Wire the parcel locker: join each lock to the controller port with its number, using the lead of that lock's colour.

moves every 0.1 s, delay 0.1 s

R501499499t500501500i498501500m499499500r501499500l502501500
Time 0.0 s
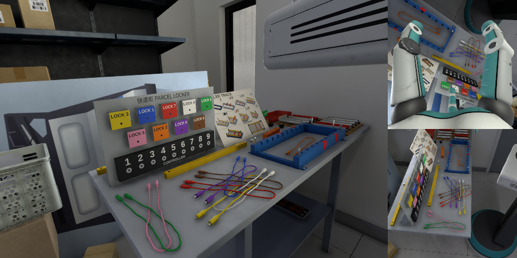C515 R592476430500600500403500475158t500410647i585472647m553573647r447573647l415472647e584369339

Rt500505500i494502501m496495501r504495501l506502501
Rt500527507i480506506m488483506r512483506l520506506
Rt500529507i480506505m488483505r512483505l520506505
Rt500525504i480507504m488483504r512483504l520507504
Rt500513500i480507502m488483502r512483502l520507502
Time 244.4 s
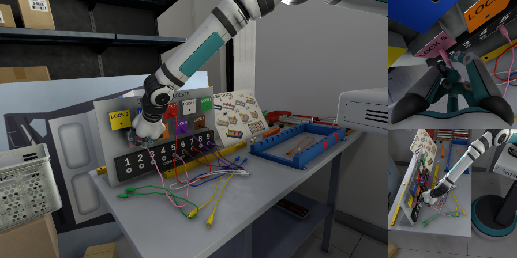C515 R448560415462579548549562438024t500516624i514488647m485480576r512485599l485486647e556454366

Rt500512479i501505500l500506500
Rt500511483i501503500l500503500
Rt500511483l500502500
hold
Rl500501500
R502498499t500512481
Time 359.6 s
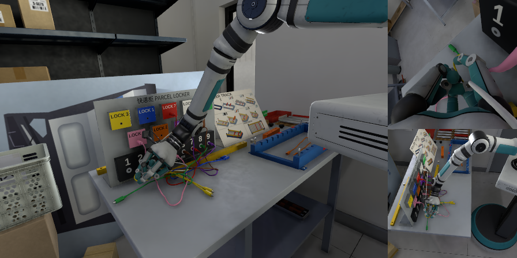C515 R447583397430560461552580530025t500517621i516495646m485480575r512485597l485495646e541466380

hold
Rt500511480
R499500497t500512479
R495502495501498499500
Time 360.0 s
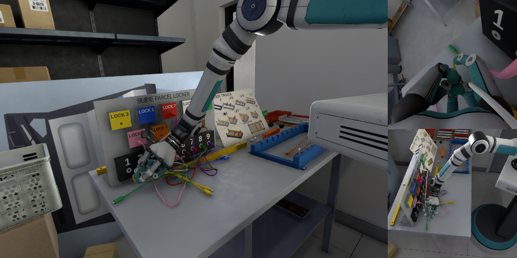C515 R446583397430559460551580530024t500516621i516495646m485480575r512485597l485495646e540467380

R486506492501494499500t500511482
R478510488501489497500t500511483
R473513485502486495500
R472516483503486494500
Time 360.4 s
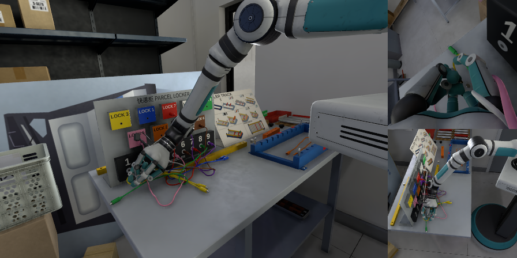C515 R440585396435560454549580535025t500516622i516494646m485480575r512485597l485495646e538473379

R473519481504488494500t500511480
R476520479504490494500t500512479
R483515481
Rt500511482
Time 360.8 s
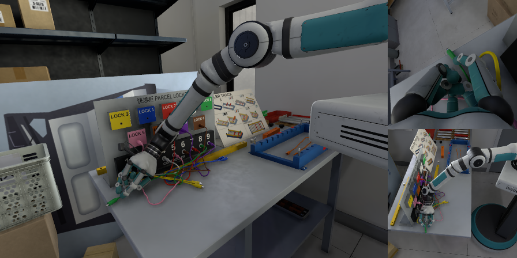C515 R432592390443565450548576545025t500517620i515495646m485480575r512485597l485495646e534487376

Rt500511483
R498502493
hold
Rt500511480
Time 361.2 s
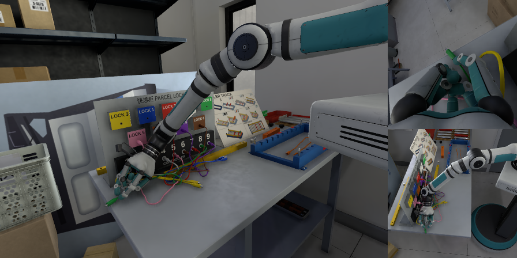C515 R432592391444566450548575545024t500516622i515495646m485480575r512485597l485495646e533489375

R501499499500500500500t500512479
hold
Rt500511482
Rt500511483
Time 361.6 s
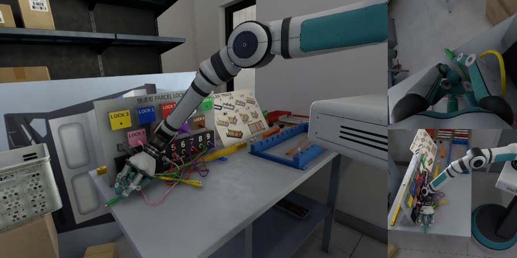C515 R432592391443566451548575545025t500517621i515495646m485480575r512485597l485495646e534487376

hold
hold
R497503493499497499500t500511480
R492509488499495497500t500512479
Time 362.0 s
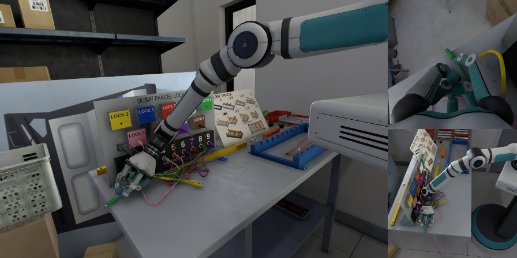C515 R432592391443566451548575545024t500516622i515495646m485480575r512485597l485495646e534487376

R492510487499495497500
Rt500511482
Rt500511483
hold
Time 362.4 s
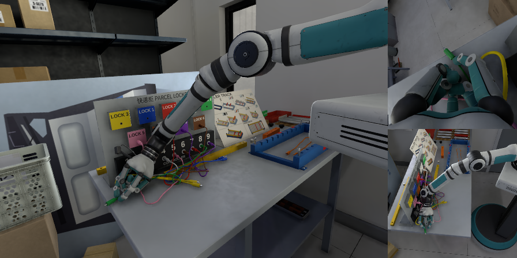C515 R431594391445567450549575546025t500517621i515495646m485480575r512485597l485495646e533493375

hold
Rt500511480
Rt500512479
R500499486
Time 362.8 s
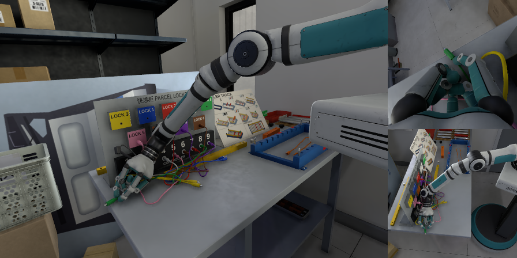C515 R431594391444567450549575546024t500516621i515495646m485480575r512485597l485495646e533492375

R504493481t500511482
R505488480499496498500t500511483
R506486482500496497500
R503485486502495493500
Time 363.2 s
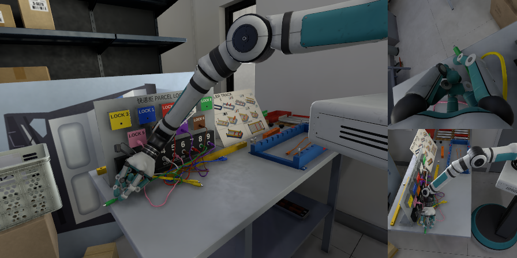C515 R433589385446567449549574546024t500516622i515495646m485480575r512485597l485495646e533481374

R500485491505494490500t500511480
R497486497509494487500t500512479
R495488501512495485500
R492488503513497487500t500511482
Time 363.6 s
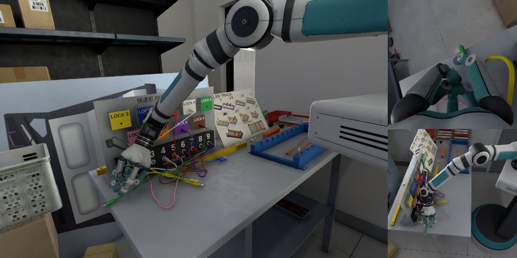C515 R434584386458579454556562556025t500517620i515495646m485480575r512485597l485495646e532477371

R490490505511498490500t500511483
R490493506507497494500
R490496506504497496500
R493497502t500511480
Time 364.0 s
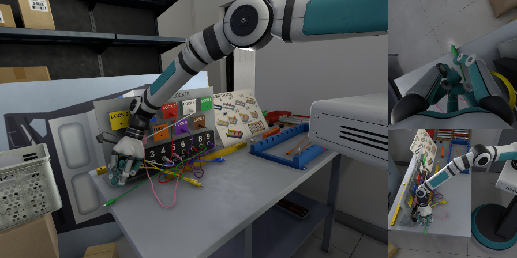C515 R431581391466587464561549562024t500516622i515495646m485480575r512485597l485495646e530477368

Rt500512479
R498499494
Rt500511482
Rt500511483
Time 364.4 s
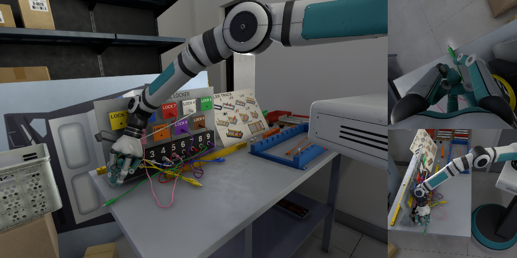C515 R429581392466587465561549562025t500517621i515495646m485480575r512485597l485495646e530480369

R498501492
R493508488
R489517484t500511480
R487524482t500512479
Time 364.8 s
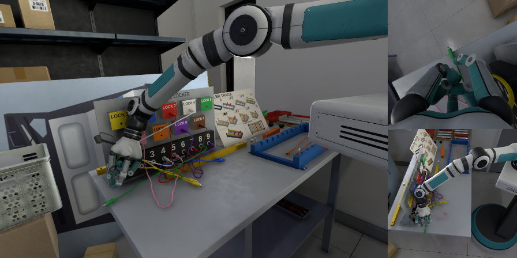C515 R428583392465587465561549562024t500516622i515495646m485480575r512485597l485495646e529481368

R487527481
R490525481t500511482
R494521483t500511483
R498513488
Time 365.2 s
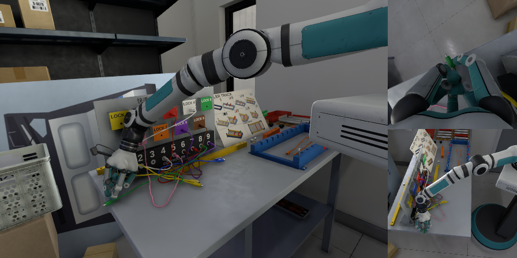C515 R424592387465587466561549562025t500517621i515495646m485480575r512485597l485495646e528493367

hold
Rt500511480l498502501
Rt500512479l497503502
Ri496502500
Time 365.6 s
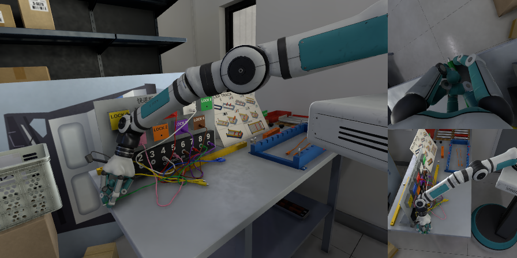C515 R423595386469588465561547564024t500516621i515495646m485480575r512485597l485493647e528501365

Rt500511483i487504495l505505500
Ri487504494l514509492
Ri485505491l514509491
Ri484506489
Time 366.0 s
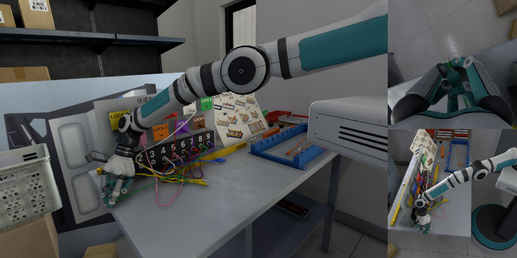C515 R424595386469588465561547564025t500516622i510496646m485480575r512485597l486493648e528501365

Rt500511480
Rt500512479
hold
Rt500511483
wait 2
R510497505
R518496509
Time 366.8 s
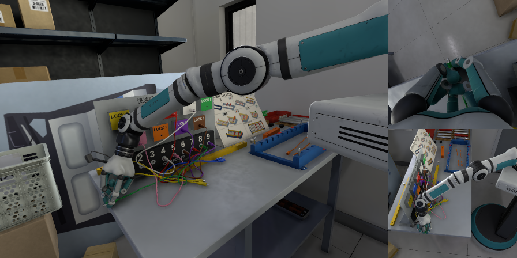C515 R424595385469588465560547564024t500516622i510496645m485480575r512485597l487493647e528499365

R523493511t500512479
R525490512500501500500t500512480l509508494
R522488507499503500500t500511483i484506490l510496496
R519487501498506500500i487503492l512492495
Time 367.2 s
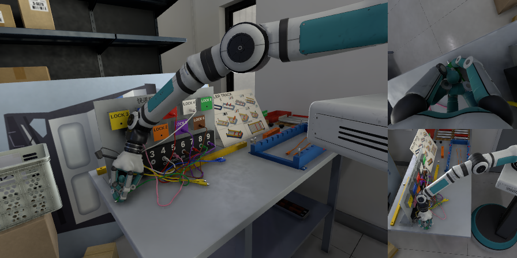C515 R431593390469588465561547564025t500517621i510498645m485480575r512485597l487502645e529488368

R517485498497512500500i488504492l513493494
R517483496496518500500t500511482i489503493l514496493
R516482493495522500500t500511481l514500492
R514482492495524500500t500512479i489499494l512503493
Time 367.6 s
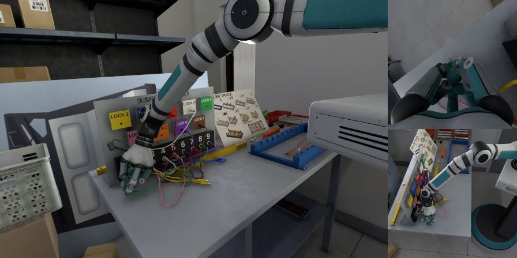C515 R438587390463587467571550550024t500516622i510500645m485480575r512485597l488494646e532470369

R513482491496526500500
R513482490497527500500
R513482490499528500500
R513482491500529500500
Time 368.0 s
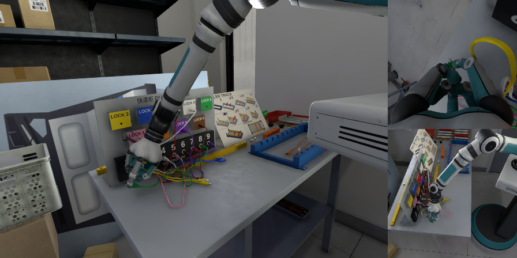C515 R444580387451585479584552515025t500517621i510499645m485480575r512485597l488494646e536453365

R515484493501530499500
R516486495501531498500
R516490499502530498500
R516494502502529499500
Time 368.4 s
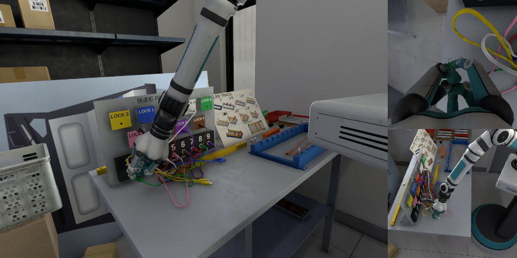C515 R450572385449586506581551472024t500516621i510499645m485480575r512485597l488494646e541438354

R512498503502522499500
R509500502502514499500
R507500502501510498500
R507500501501510498500
